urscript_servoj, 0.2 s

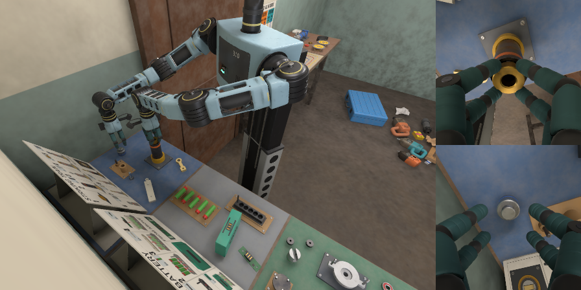R joints 47 28 -48 58 -130 84 103, 564 -270 947, 0 0 -100, -9 100 0, 44, tips 18 -30 131, 19 30 131, -19 30 131, -19 -30 131. L joints 75 -16 -103 57 -97 75 -10, 421 -144 1002, -1 0 -100, 9 -100 0, 15, tips 19 16 130, 19 -15 130, -19 -15 130, -19 16 130. Torso joints 887. Base. Camera 537 637 1675, -36 -63 -69, -88 48 2
servoj([0.8257, 0.4825, -0.8426, 1.0159, -2.2753, 1.4665, 1.8011]) # right
rq_move(155) # right
set_thumb([0.018, -0.030, 0.131]) # right
set_index([0.019, 0.030, 0.131]) # right
set_middle([-0.019, 0.030, 0.131]) # right
set_ring([-0.019, -0.030, 0.131]) # right
servoj([1.3137, -0.2783, -1.7899, 0.9869, -1.6981, 1.3119, -0.1682]) # left
rq_move(221) # left
set_thumb([0.019, 0.016, 0.130]) # left
set_index([0.019, -0.015, 0.130]) # left
set_middle([-0.019, -0.015, 0.130]) # left
set_ring([-0.019, 0.016, 0.130]) # left
set_torso([0.887])
set_base([0.000, 0.000, 0.0000])

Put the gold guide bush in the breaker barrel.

set_middle([-0.019, 0.031, 0.131]) # right
servoj([1.3141, -0.2777, -1.7902, 0.9885, -1.6989, 1.3115, -0.1673]) # left
rq_move(254) # left
set_thumb([0.019, 0.012, 0.129]) # left
set_index([0.020, -0.006, 0.127]) # left
set_middle([-0.018, -0.007, 0.127]) # left
set_ring([-0.018, 0.007, 0.127]) # left
set_base([0.000, 0.000, -0.0002])
